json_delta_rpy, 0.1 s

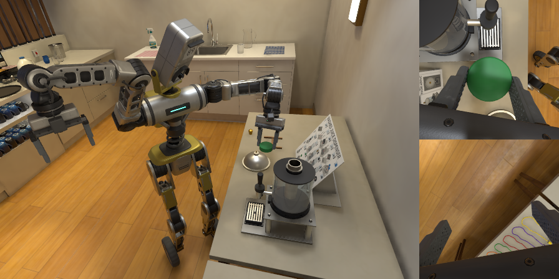R 345 -429 562, 0 0 -100, -10 100 0, 110. L 413 254 327, 17 -29 -94, -86 -51 0, 56. Base. Camera 1056 -349 941, -74 39 -55, 51 86 -8

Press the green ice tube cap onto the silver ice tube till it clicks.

{"left": {"position": {"x": 20.2, "y": -0.9, "z": 11.0}, "rotation": {"roll": 0.0, "pitch": 0.1, "yaw": 2.6}, "grip": 0.41}}
